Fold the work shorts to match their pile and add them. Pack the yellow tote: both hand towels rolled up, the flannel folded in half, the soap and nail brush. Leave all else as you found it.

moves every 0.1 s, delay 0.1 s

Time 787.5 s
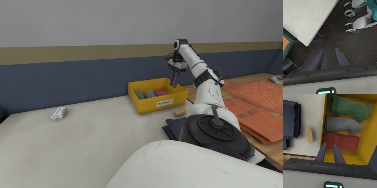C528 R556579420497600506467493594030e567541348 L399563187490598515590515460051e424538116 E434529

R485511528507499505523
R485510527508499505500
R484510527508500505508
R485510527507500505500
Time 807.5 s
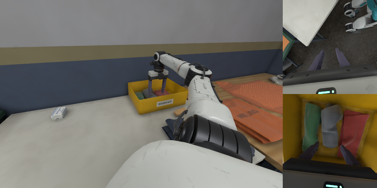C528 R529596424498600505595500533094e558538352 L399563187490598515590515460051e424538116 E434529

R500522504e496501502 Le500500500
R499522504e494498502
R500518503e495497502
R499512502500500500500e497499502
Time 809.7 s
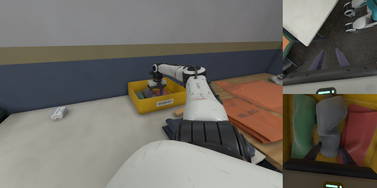C528 R529613427499600505595500533075e555538353 L399563187490598515590515459051e423538116 E434529

hold
hold
hold
R500500500500500500490
R499500500500500500490
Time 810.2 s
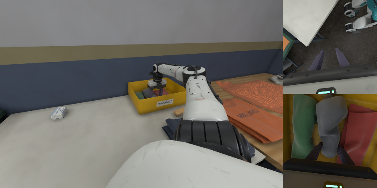C528 R529613427499600505595499533067e555538353 L399563187490598515590515459051e423538116 E434529

hold
hold
hold
R500500500500500501492
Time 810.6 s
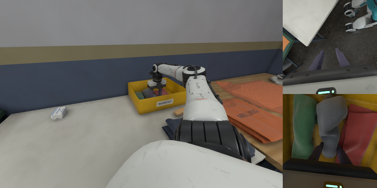C528 R528613427499600505595499533057e555538353 L399563187490598515590515460051e423538116 E434529

hold
hold
hold
R500501500500500500491
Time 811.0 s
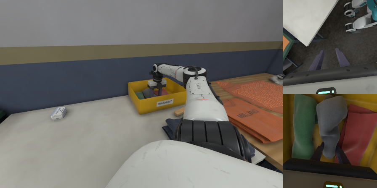C528 R529613427498600505595500533049e555539353 L399563187490598515590515460051e423538116 E434529

R500501500500500500490
hold
hold
R499500500499500500492
hold
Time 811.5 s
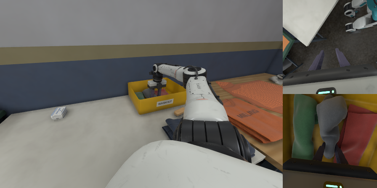C528 R528613427498600505594500533039e555539353 L399563187490598515590515460051e423538116 E434529

hold
R500501499
R500501499500500500490
R500501500500500500490
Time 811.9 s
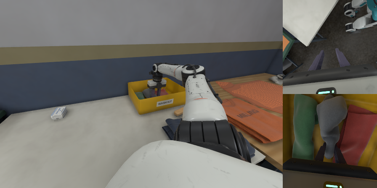C528 R528613427498600505595500533032e554538353 L399563187490598515590515460051e423538116 E434529

hold
hold
R500501499
R500500499500500500496
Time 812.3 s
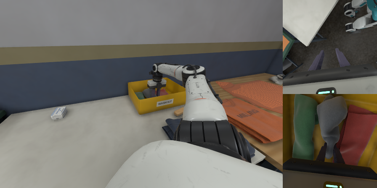C528 R528613427498600505595500533025e554538353 L399563187490598515590515460051e423538116 E434529

R500500500500500500509
hold
hold
hold
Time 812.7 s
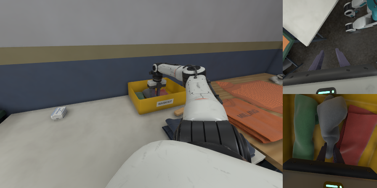C528 R528613427498600505595500533024e555538353 L399563187490598515590515460051e423538116 E434529

hold
hold
hold
R504500495499500499500e508517499
R503499492e510532497
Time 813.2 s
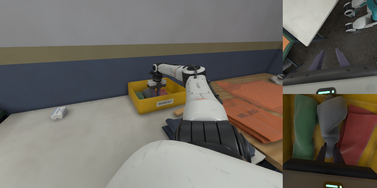C528 R529612426499600505594500533026e555538353 L399563187491598515590515460051e424538116 E434529

R499500492499500500500e506533497
R502499492e504525498
R503499491499500499500e503519498
R505499491498500499500
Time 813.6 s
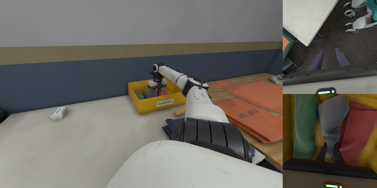C528 R529612423499600503594500533026e558551351 L399563186491598515590515459051e424538116 E434529

R503499492
R503499491498500500500
R503499491
R503499492499500499500
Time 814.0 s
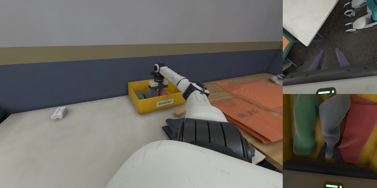C528 R531611419499600501594500533026e559556350 L399563186491598515590515460051e423538116 E434529

R503499491
R503499491498500499500
R503499492
R503499492498500499500
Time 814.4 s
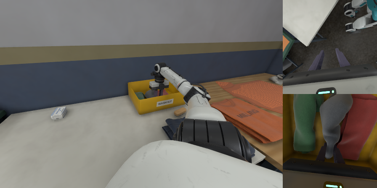C528 R532611416500600499594500533026e561560349 L399563186490598515590515460051e423538116 E434529

R503499491
R503499492
R502499495499500500500
hold
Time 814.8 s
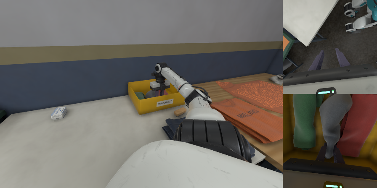C528 R533611412501600498594500533026e562562347 L399563187490598515590515459051e423538116 E434529

hold
hold
hold
R500504501501500501503
R500507501503500501512
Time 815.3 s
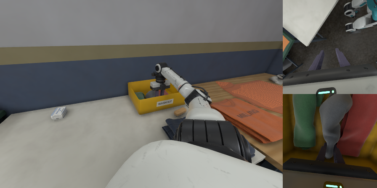C528 R533610412501600497594500533026e562562347 L399563187490598515590515459051e423538116 E434529

hold
hold
hold
R500500500500501500512
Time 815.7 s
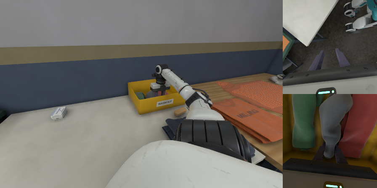C528 R533612412500600500594500533038e563565346 L399563187490598515590515459051e423538116 E434529

hold
R500500500500500500512
hold
R500500500500500500512
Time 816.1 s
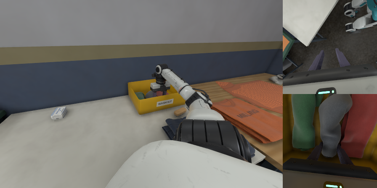C528 R533612412500600500595500532062e563565346 L399563186490598515590515460051e424538116 E434529

hold
R500500500500500500512
hold
R500498500
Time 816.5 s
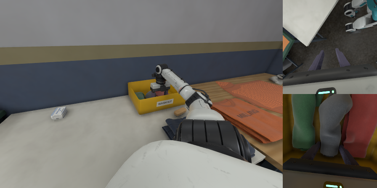C528 R533612412500600500595500532086e563565346 L399563186490598515590515460051e424538116 E434529

R499492501
R499485502500500500503
R499482502
R499482501
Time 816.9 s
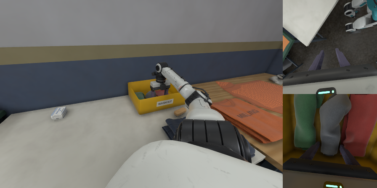C528 R533609413500600500595500532089e562563347 L399563186490598515590515460051e424538116 E434529

R499483501
R500483502500500500503
R500482502
R498483503
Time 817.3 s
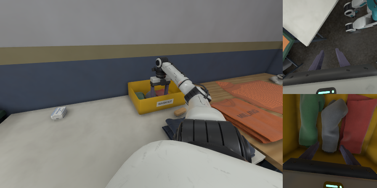C528 R533601413500600500595500532092e561559349 L399563186490598515590515460051e424538116 E434529

R495486512504500501500
R492489522507500502500
R491491527508500503500
R490490527508500503505
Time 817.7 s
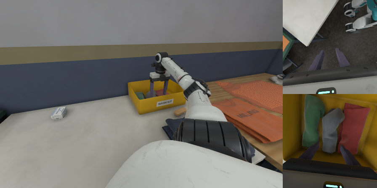C528 R531595418499600505595500532092e560553350 L399563187490598515590515459051e423538116 E434529

R490490527509500503500
R491491525509500503500
R494495516
R498498506502500501497
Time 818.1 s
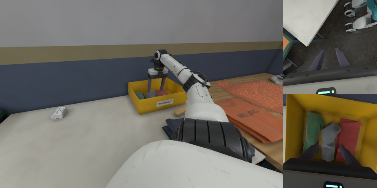C528 R527591430494598517595500532097e558546352 L399563187490598515590515459051e424538116 E434529

hold
hold
hold
hold
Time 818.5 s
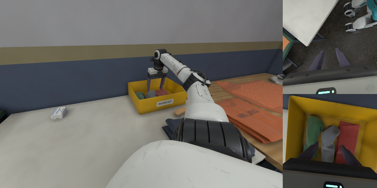C528 R526590431494598519595500532094e558545352 L399563186490598515590515460051e423538116 E434529

hold
R499509499497498499500
R498518498495497498497
R499522497495497498507
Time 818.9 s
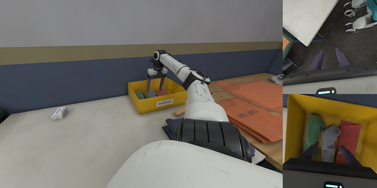C528 R526593431494599516594500534091e557544352 L399563186490598515590515460051e423538116 E434529

R500521497494497498500
R500520497494497498500
R499519498495497498500
R499516499
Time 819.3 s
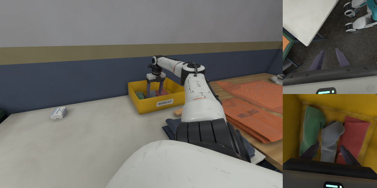C528 R526602430497600507592500538091e553536353 L399563187490598515590515460051e424538116 E434529

R499511501499500500503
R500510500
R500509500500500500495
R500510500
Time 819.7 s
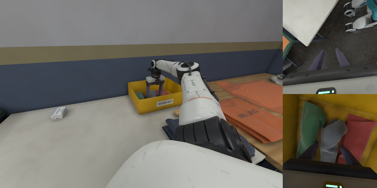C528 R526607429498600505592500539094e549535354 L399563187490598515590515459051e424538116 E434529

R500510500
R500509500
R500509500
hold
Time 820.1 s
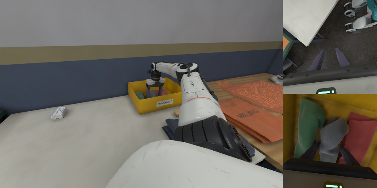C528 R526612429498600505592500539089e549536354 L399563187490598515590515460051e423538116 E434529

hold
R500500500
R500500500499500500492
hold
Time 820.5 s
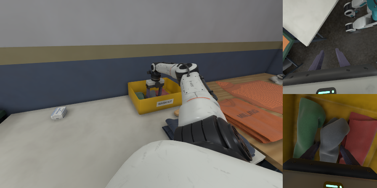C528 R525613429498600505592500539089e548536355 L399563187490598515590515460051e423538116 E434529

hold
hold
R500500500500500500491
hold
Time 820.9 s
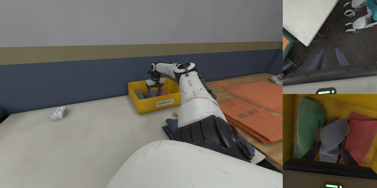C528 R525612430498600504592500539073e547536355 L399563186490598515590515460051e423538116 E434529

hold
hold
R500501500500500500490
R500501500500500500490
R500500500
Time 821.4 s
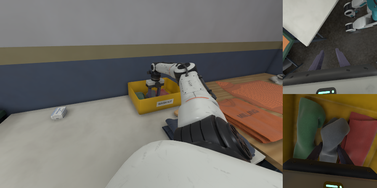C528 R525613430498600504592500539062e547536355 L399563186490598515590515460051e424538116 E434529

hold
R500500500500500500492
hold
hold
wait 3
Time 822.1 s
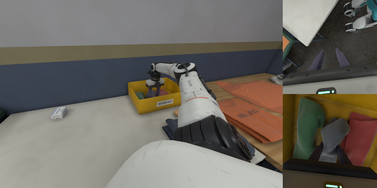C528 R525613430498600504592500539054e547536355 L399563186490598515590515460051e423538116 E434529

R500500500500500500492
hold
hold
hold
R499500500500500500490
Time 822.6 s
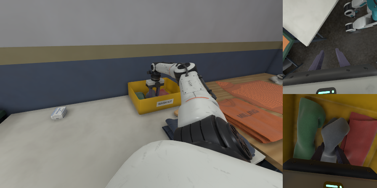C528 R525612430498600504592500539046e547536355 L399563187490598515590515460051e424538116 E434529

R499500500500500500490
hold
hold
R500501500500500500493
hold
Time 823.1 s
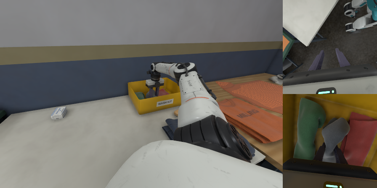C528 R525612430498600504592500539037e547536355 L399563187490598515590515460051e423538116 E434529

R500500500500500500492
hold
R500501500500500500490
R500501500500500500490
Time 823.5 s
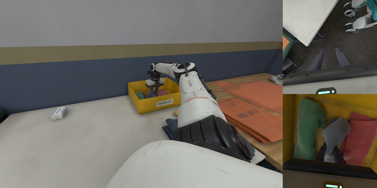C528 R525612430498600504592500539023e547535355 L399563187490598515590515460051e424538116 E434529

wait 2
R500500500
R500499500500500500509
R501497500502500500500
R501494500506500502500
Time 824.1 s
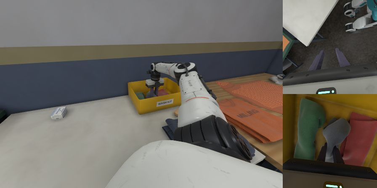C528 R525612429498600505592500539023e547535355 L399563186491598515590515460051e424538116 E434529

R500491501508500504500
R497489502510499505500e529547489
R497488503511500504500e519544489
R502486502511501503500
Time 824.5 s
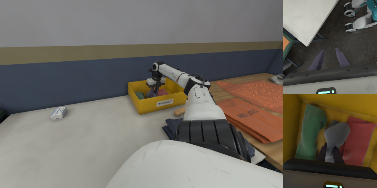C528 R524608430492598517592500540024e559549351 L399563186491598515590515459051e423538116 E434529

R500486502510501505500
R500488502510500504500
R500488503510500504500
R499487506510500504500
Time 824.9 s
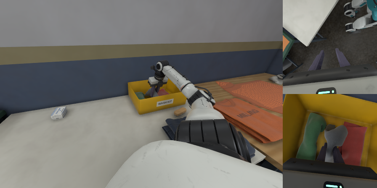C528 R525602431486594533592500539024e565563346 L399563186491598515590515460051e423538116 E434529

R497486509510500504500
R497486510510500504500
R497486510510500505500
R496485510511500505500
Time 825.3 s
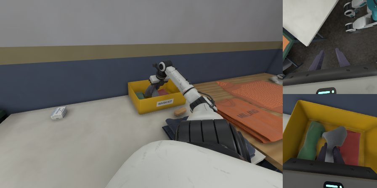C528 R524596434481587546592500539024e567569343 L399563187491598515590515459051e423538116 E434529

R497485510511500505500
R497486509510500504500
R498488507508500503500
R498493504505500502500
